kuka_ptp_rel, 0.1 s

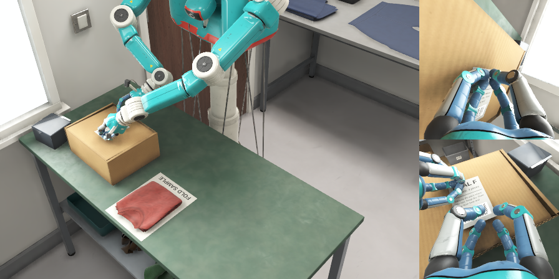R joints 61 8 -101 78 12 -90 -97, 481 -62 148, 78 -28 -57, -62 -49 -61, 21, tips 0 -18 123, 18 0 123, 0 17 123, -17 0 123. L joints 56 6 -65 34 -83 27 -5, 591 -29 133, 37 -63 -68, 85 -6 52, 4, tips 0 9 123, 8 0 123, 0 -8 123, -9 0 123. Torso joints 657. Base. Camera 1192 1290 1257, -50 -58 -64, -74 67 -3

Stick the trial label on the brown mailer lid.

R: PTP_REL {A1 0.22, A2 2.18, A3 -0.44, A4 2.72, A5 -0.27, A6 0.75, A7 -0.15}
R: GRIP(21.1)
L: GRIP(7.3)
